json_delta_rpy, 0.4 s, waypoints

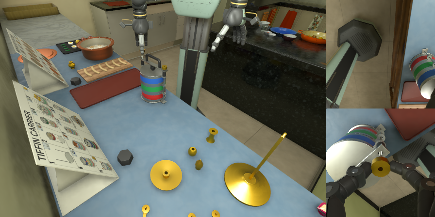R 494 -155 1112, 0 0 -100, -88 -47 0, 20, tips 0 -20 145, 23 77 145, 0 18 146, -23 78 145. L 449 244 1182, -1 0 -100, 83 -56 0, 126, tips 0 85 139, 23 -84 140, 0 -84 140, -23 -84 140. Base. Camera 1237 248 1456, -70 -26 -67, -37 93 2

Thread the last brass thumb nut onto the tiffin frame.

{"right": {"position": {"x": 1.2, "y": -3.2, "z": -16.9}, "rotation": {"roll": 0.0, "pitch": 0.1, "yaw": -0.1}, "grip": 0.04, "thumb": {"thumb_x": 0.0, "thumb_y": 15.5, "thumb_z": -5.9}, "index": {"index_x": 0.0, "index_y": 0.1, "index_z": -0.1}, "middle": {"middle_x": 0.0, "middle_y": -23.1, "middle_z": -9.4}, "ring": {"ring_x": 0.0, "ring_y": -0.4, "ring_z": 0.1}}, "left": {"position": {"x": 0.0, "y": -0.1, "z": 0.0}, "thumb": {"thumb_x": 0.0, "thumb_y": 0.3, "thumb_z": -0.6}, "index": {"index_x": 0.0, "index_y": -0.8, "index_z": -0.1}, "middle": {"middle_x": 0.0, "middle_y": -0.1, "middle_z": -0.1}, "ring": {"ring_x": 0.0, "ring_y": -0.1, "ring_z": -0.1}}, "base": {"forward": -0.2, "left": -0.1, "turn_left": 0.0}}
